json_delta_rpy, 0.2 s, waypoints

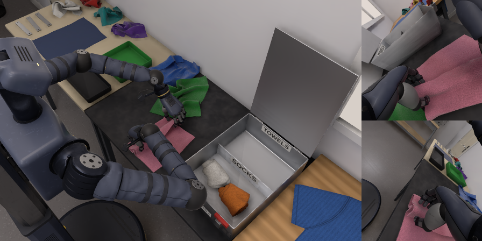R 365 -10 844, 0 0 -100, 9 100 0, 32, tips 15 23 124, 21 71 125, 4 71 125, -12 71 122, -27 72 110. L 558 -15 844, 0 0 -100, -6 100 0, 33, tips 15 -23 125, 21 -70 125, 4 -71 125, -13 -71 122, -28 -73 109. Base. Camera -37 -738 2062, 41 46 -79, 73 -68 -1

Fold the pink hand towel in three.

{"right": {"position": {"x": -0.8, "y": -21.1, "z": 19.9}, "rotation": {"roll": 0.0, "pitch": 0.0, "yaw": -1.0}, "thumb": {"thumb_x": 0.1, "thumb_y": -0.3, "thumb_z": 0.0}, "index": {"index_x": 0.2, "index_y": -0.8, "index_z": 0.0}, "middle": {"middle_x": 0.0, "middle_y": 0.2, "middle_z": 0.2}, "ring": {"ring_x": 0.0, "ring_y": -0.2, "ring_z": 0.0}, "little": {"little_x": 0.1, "little_y": -0.1, "little_z": 0.0}}, "left": {"position": {"x": 0.5, "y": -19.3, "z": 20.8}, "rotation": {"roll": 0.0, "pitch": 0.0, "yaw": 1.0}, "thumb": {"thumb_x": 0.2, "thumb_y": -0.1, "thumb_z": 0.0}, "index": {"index_x": 0.0, "index_y": -0.1, "index_z": 0.0}, "middle": {"middle_x": 0.0, "middle_y": 0.1, "middle_z": 0.0}, "ring": {"ring_x": 0.0, "ring_y": 0.3, "ring_z": 0.0}, "little": {"little_x": 0.1, "little_y": 0.4, "little_z": -0.2}}, "base": {"forward": -0.2, "left": 0.0, "turn_left": 0.0}}
